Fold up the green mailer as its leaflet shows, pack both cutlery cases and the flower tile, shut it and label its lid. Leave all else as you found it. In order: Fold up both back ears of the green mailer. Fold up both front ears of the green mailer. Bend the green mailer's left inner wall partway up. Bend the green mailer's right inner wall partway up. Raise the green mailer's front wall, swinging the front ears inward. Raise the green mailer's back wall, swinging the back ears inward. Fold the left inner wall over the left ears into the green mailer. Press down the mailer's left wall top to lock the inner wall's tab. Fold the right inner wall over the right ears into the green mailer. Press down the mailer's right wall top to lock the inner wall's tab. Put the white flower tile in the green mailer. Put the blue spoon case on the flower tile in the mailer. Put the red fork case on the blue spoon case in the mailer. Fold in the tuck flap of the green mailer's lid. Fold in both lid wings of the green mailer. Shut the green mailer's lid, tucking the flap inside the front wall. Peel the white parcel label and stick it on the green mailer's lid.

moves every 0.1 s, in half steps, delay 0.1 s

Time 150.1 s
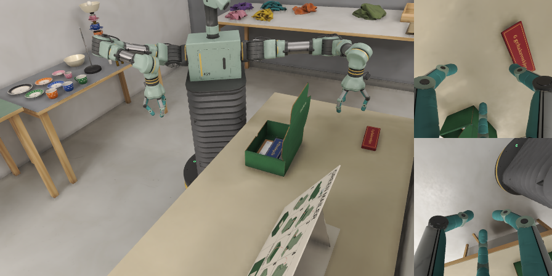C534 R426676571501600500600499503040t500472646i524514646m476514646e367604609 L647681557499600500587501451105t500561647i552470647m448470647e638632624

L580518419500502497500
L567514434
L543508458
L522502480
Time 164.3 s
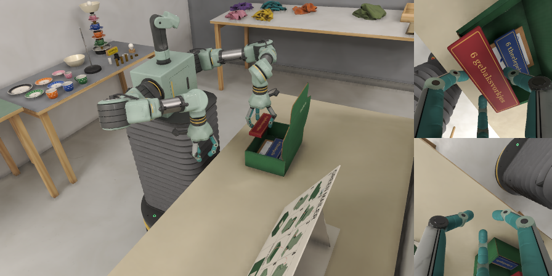C534 R478680492501600501544499590040t500472646i524514646m476514646e417608458 L543680538499600501587501451065t500549647i531481646m468481646e553625605

L548500443
L527498470
hold
hold
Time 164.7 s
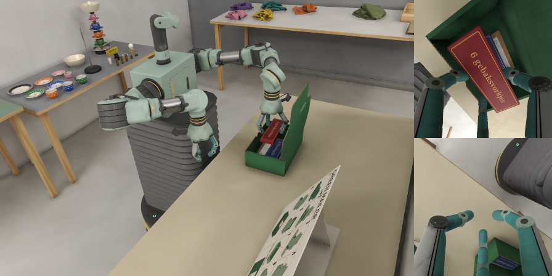C534 R478680491501600501544499590040t500472646i524514646m476514646e417608458 L551681528500600501587501451065t500549647i531481646m468481646e550625599

hold
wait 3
L498498504
L500498506
hold
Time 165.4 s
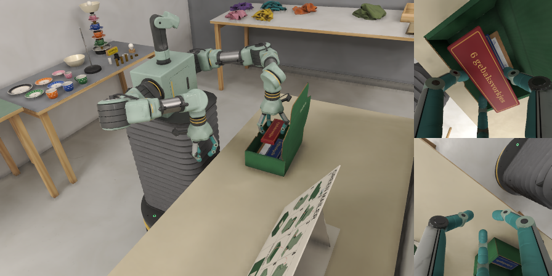C534 R478680492501600501544499590040t500472646i524514646m476514646e417608458 L551681528500600500587500451065t500549647i531481646m468481646e550625599

hold
hold
hold
L504534496
L509570492
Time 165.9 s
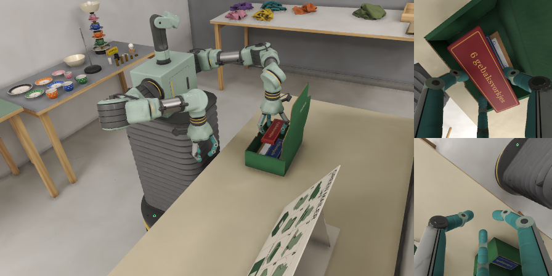C534 R478680492501600501544499590040t500472646i524514646m476514646e417608458 L551681529500600500587500451065t500549647i531481646m468481646e550625599

L509596492
L507590496
L503572500
L500552503
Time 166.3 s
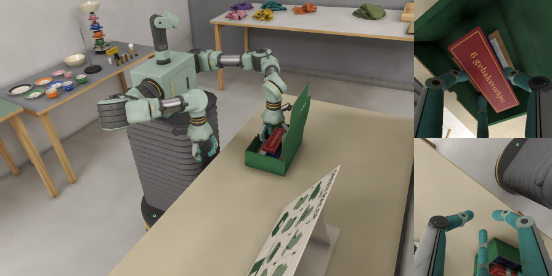C534 R479680491501600501544499590040t500472646i524514646m476514646e417608458 L552695527500600500587500451065t500549647i531481646m468481646e551635597

L498532504
hold
hold
hold
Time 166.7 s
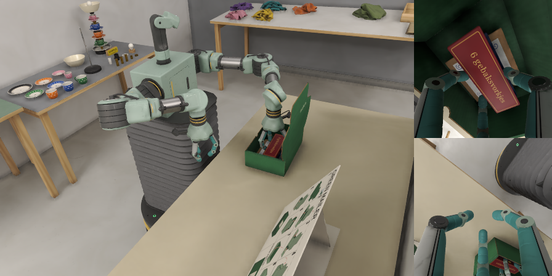C534 R478680492501600501544499590040t500472646i524514646m476514646e417608458 L552701527500600500587500451065t500549647i531481646m468481646e551638598

Rt500503500i497499500m502498500 Lt500488498i499507499m503505499
Rt500503499i496498499m504498499 Lt500496500i500503500m500503500
Rt500512496i485491494m515491494 Lt500501500i501500500m499500500
Rt500502499i497498499m503499499 Lt500502500i502499500m498499500
